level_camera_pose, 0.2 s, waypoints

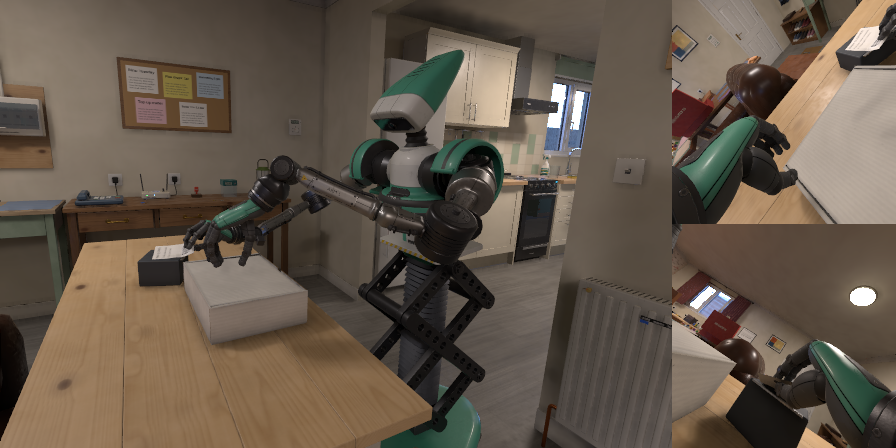R -422 308 1060, -61 47 -64, -33 -88 -34, 0, tips 15 41 123, 24 52 125, 6 53 124, -10 42 56, -22 42 51. L -213 241 747, -6 100 0, 99 6 11, 31, tips 15 -24 125, 21 -70 125, 4 -70 126, -13 -70 122, -28 -73 109. Base. Camera 1205, 1 21 98, 100 -3 0
R395577515439547436467412466000t500500500i500500500m500500500r500500500l500500500 L447560437494600500599506511031t500500500i500500500m500500500r500500500l500500500 B500500500

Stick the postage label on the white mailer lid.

R395574515t501510496i498494497m500496498l501499501 L447560437494600500599506511030
